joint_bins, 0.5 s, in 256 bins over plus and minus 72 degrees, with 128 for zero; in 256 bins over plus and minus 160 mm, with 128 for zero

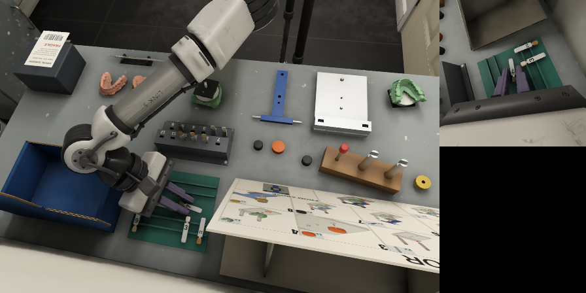R joints 9 92 110 49 107 99 -126, 869 -232 20, 24 58 -78, 93 -37 1, 15. Torso joints 647. Base. Camera 1018 -112 609, -42 -7 -90, 2 100 -9

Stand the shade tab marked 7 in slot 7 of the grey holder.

128 128 128 128 128 128 128 0 128 128 128 128
